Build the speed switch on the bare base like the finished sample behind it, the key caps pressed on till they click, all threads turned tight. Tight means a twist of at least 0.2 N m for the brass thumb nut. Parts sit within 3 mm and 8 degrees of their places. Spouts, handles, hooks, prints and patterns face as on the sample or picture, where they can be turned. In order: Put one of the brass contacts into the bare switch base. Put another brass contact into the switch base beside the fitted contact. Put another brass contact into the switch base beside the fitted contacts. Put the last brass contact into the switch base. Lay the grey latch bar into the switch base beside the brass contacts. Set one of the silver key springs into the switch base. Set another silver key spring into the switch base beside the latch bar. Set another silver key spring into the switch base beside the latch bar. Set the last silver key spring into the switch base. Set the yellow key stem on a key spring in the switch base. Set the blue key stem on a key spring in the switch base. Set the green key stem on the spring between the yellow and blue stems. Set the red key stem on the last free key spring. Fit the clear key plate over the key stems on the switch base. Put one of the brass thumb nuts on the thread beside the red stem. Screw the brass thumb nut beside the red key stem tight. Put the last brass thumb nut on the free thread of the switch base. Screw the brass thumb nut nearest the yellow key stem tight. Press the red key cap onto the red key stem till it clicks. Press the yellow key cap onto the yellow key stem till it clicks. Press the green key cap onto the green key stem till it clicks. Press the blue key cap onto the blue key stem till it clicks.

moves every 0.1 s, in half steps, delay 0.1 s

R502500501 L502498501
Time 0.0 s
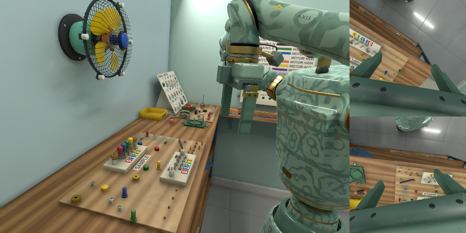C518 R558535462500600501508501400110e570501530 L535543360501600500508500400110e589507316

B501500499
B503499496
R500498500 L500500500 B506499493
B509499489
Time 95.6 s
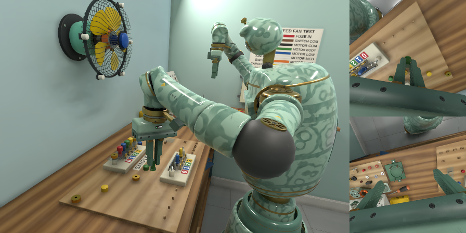C518 R554535525501600500473501404110e594508578 L492580380500600500412500453011e536539325

L535470579
L536490577500502500500
L536506577502504501500
L535522579502504499500
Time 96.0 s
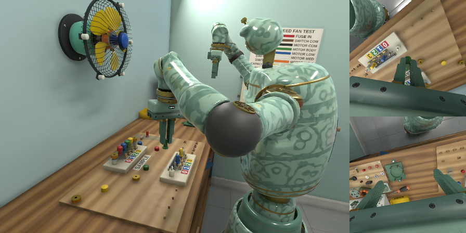C518 R554535525501600500473501404110e594508578 L499573397500600499411499455011e525535332

L535536579
L534546577500502500500
L532552570502504501500
L526552555
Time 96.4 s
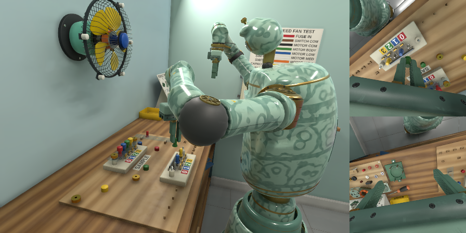C518 R554535525501600500473501404110e594508578 L507580414500600499410499457011e514536344

L518544539
L508532521
L504520507
L502510501
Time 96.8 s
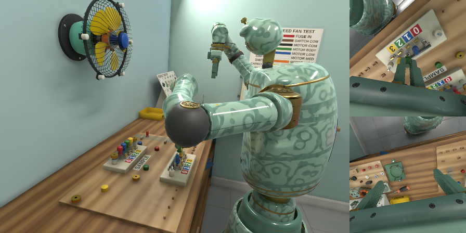C518 R554535525501600500473501404110e594508578 L511590424500600500409500458011e509541351

L500504500
hold
hold
hold
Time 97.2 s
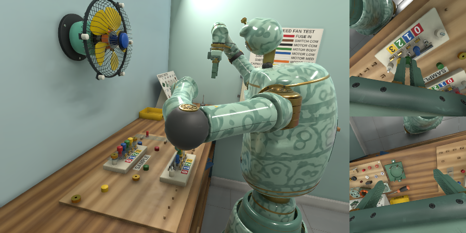C518 R554535525501600500473501404110e594508578 L511592424500600500409500458011e509542352

L502500499
L501504496500502500500
L501506498
L501508498
L500510500
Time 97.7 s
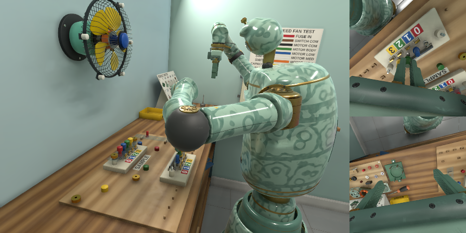C518 R554535525501600500473501404110e594508578 L511593423500600500409500459011e509543351

L502510501
L502510501
L501510498
L501510498
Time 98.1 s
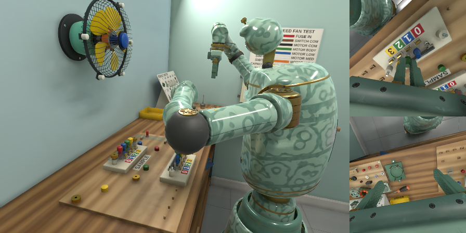C518 R554535525501600500473501404110e594508578 L511595423500600500409500459011e510545351

L502510501
L502508501
hold
hold
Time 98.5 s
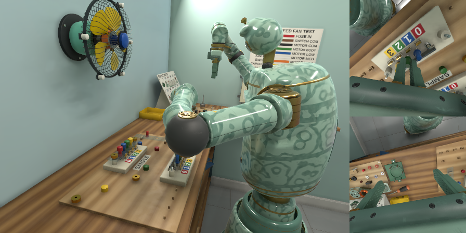C518 R554535525501600500473501404110e594508578 L511597424500600500409500459011e510546351

L501500498500500500510
L501500498500500500509
hold
hold
L502496501
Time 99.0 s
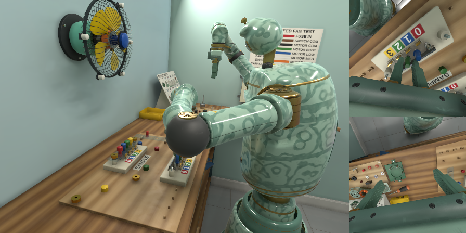C518 R554535525501600500473501404110e594508578 L511597423500600500409500459020e510546351

L502484501
L500472500
L499464504
L495464509500502500500
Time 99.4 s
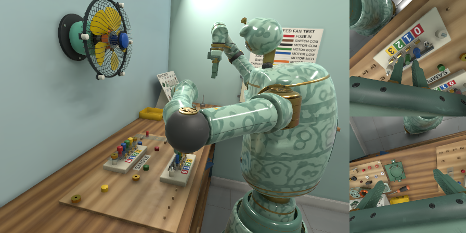C518 R554535525501600500473501404110e594508578 L511593423500600500409500459020e510544351

L483478530500506500500
L471492556500508500500e471504558
L461498578500510500500e464512579
L453498590500512500500
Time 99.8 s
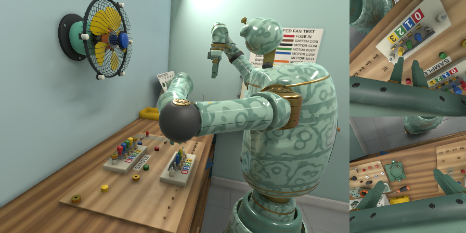C518 R554535525501600500473501404110e594508578 L506589433500600500407500463020e506541358

L450500594500514500500
L449500596500514500500
L449500596501514502500
L449498596501514502500
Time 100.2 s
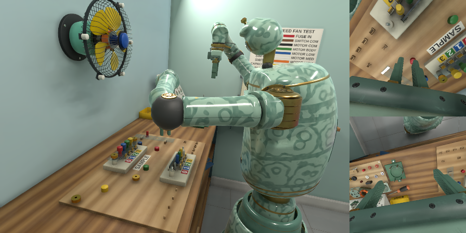C518 R554535525501600501473501404110e594508578 L495589453501600499404501473020e499543379

L447498595501514502500e500514600
L447500595501514502500e509516605
L447506597501514502500
L449512596501514502500
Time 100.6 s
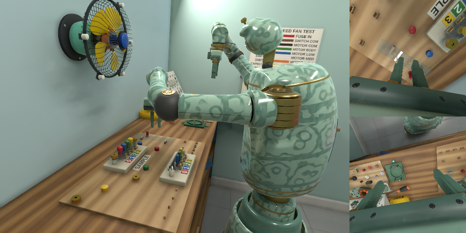C518 R554534525501600501473501404110e594508578 L483589475501600499401501484020e499545402

L458526581501512502500
L466536565501510502500
L478532539
L491522516501502502500
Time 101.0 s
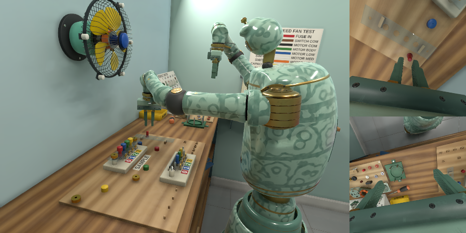C518 R554535525501600500473501404110e594508578 L475595491501600499400501492020e507547426

L495514503
hold
L500502500
hold
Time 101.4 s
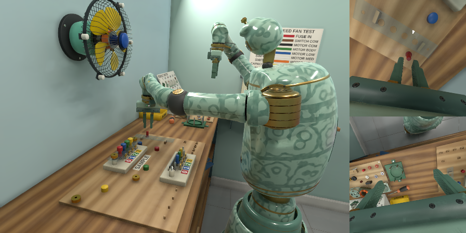C518 R554535525501600500473501404110e594508578 L474598492500600499400500492020e508548429

hold
hold
L498510499
L496522499
L496524499
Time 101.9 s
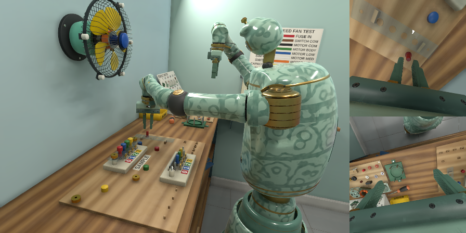C518 R554535525501600500473501404110e594508578 L473600492500600500400500492020e509549429

L498520499
L502518501
L502514501
L500510500
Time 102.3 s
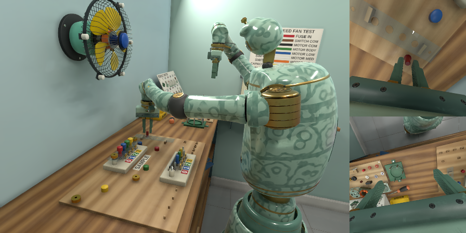C518 R554535525501600500473501404110e594508578 L473605492500600500400500492020e509551430

L501506498
hold
hold
hold
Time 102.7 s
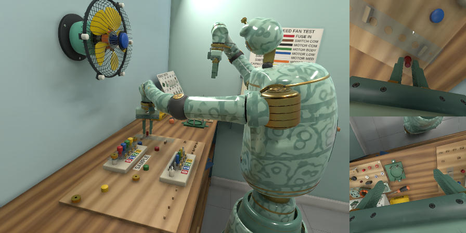C518 R554535525501600500473501404110e594508578 L473606492500600500400500492020e509552430

L500498500500500500480
hold
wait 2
L502492501
L502482501
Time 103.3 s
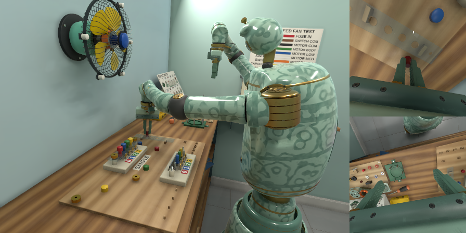C518 R554535525501600500473501404110e594508578 L473606492500600500400500492011e510552430

L504464495
L507442483
L514430467
L523428444500498500500
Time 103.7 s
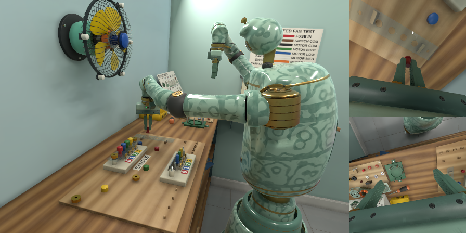C518 R554535525501600500473500404110e594508578 L474598491500600500400500492011e507549427

L533442424
L538462411501498498500
L540482407499498498500
L540494407499498498500
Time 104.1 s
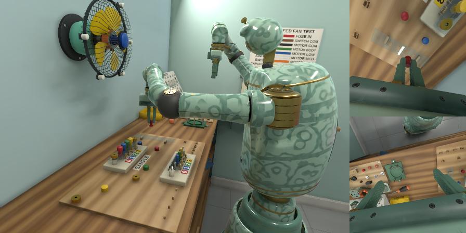C518 R554535525501600500473500404110e594508578 L480586476499600501400499491011e500545407

L540500407499496498500
L540500407
L540500407499498498500
L540500407499498498500
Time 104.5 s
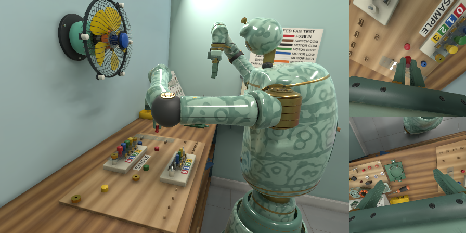C518 R554535525501600500473500404110e594508578 L488585456499600501401499489011e499544385

L540500407499496498500
L540502407
L540502407498498499500e534502412
L540500407498496499500e542502414
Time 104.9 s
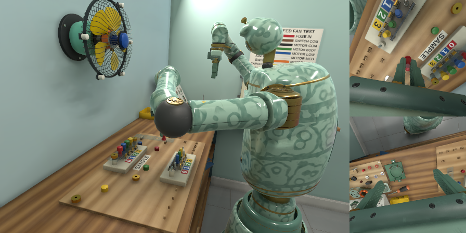C518 R554535525501600500473500404110e594508578 L497585435499600501401499487011e503542364

L538500411
L535502416499498498500
L527510435
L518522459
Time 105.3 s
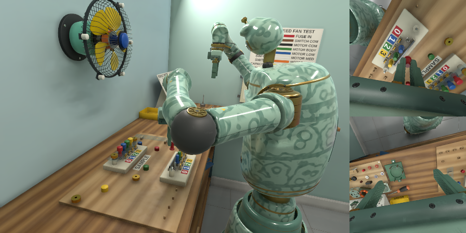C518 R554535525501600500473500404110e594508578 L505585416499600501401499485011e514543345

L509528478
L505524491
L502516499500498500500
L500508500
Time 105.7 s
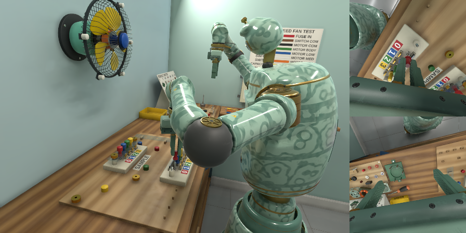C518 R554535525501600500473500404110e594508578 L507590410500600500401500484011e519545339

L500504500
hold
hold
hold
